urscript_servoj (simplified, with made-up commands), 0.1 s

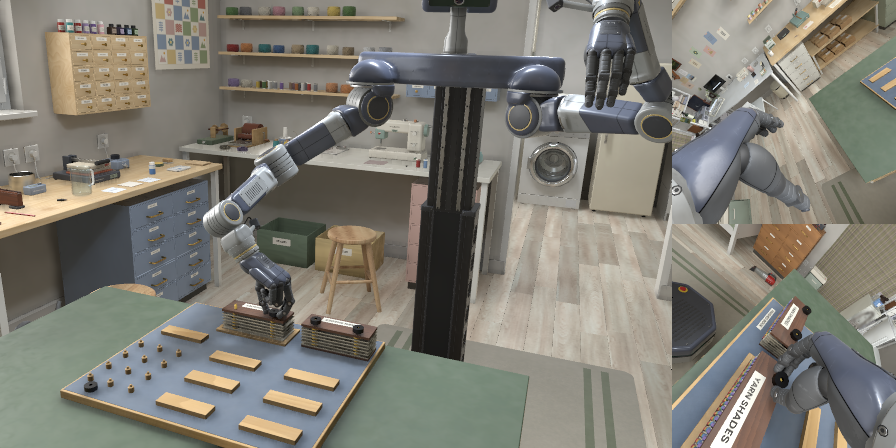R joints 45 60 -79 44 99 -81 -101, 520 -276 913, 0 0 -100, -6 100 0, 19, tips 15 30 125, 24 61 126, 7 65 126, -10 40 66, -22 39 59. L joints 60 100 -32 91 80 -115 26, 443 324 1412, 0 0 -100, -100 0 0, 96, tips 15 12 123, 21 -106 124, 4 -106 125, -13 -107 122, -28 -104 102. Torso joints 717. Base. Camera 1597 274 1482, -90 -34 -29, -36 93 3
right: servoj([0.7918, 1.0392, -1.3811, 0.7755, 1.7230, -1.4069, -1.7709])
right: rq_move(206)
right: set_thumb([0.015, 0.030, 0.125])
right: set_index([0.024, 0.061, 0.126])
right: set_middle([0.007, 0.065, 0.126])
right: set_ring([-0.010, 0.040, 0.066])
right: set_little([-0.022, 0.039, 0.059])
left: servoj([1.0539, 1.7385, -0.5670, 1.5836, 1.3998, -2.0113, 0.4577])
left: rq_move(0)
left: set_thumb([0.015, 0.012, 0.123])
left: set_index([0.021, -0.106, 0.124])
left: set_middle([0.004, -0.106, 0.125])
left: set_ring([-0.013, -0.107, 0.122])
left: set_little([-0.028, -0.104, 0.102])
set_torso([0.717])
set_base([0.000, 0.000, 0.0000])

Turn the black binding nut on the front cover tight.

right: servoj([0.9068, 0.9983, -1.4081, 0.9263, 1.6848, -1.2744, -1.5430])
right: rq_move(250)
right: set_thumb([0.016, 0.039, 0.123])
right: set_index([0.023, 0.059, 0.125])
right: set_middle([0.006, 0.059, 0.124])
right: set_ring([-0.010, 0.040, 0.063])
right: set_little([-0.021, 0.039, 0.056])
left: servoj([1.0534, 1.7410, -0.5660, 1.5823, 1.4007, -2.0124, 0.4584])
set_torso([0.716])
set_base([0.000, 0.000, -0.0001])
